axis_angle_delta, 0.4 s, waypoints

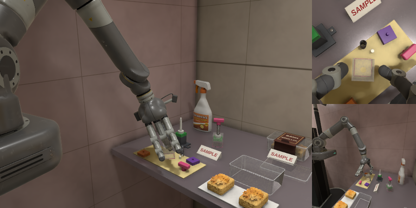R 631 -40 68, 24 -33 -91, -81 -59 0, 53, tips 0 -40 176, 30 124 158, 0 36 178, -30 123 159. Camera -133 -489 454, 81 53 -26, 54 -84 -2

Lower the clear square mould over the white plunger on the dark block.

position: 0.0 0.0 -1.9; rotation: -0.13 -0.75 0.65 0.1; gripper: 5.9; thumb: 0.0 -0.3 0.0; index: 0.0 0.2 -0.2; middle: 0.0 0.4 0.0; ring: 0.0 0.2 -0.3
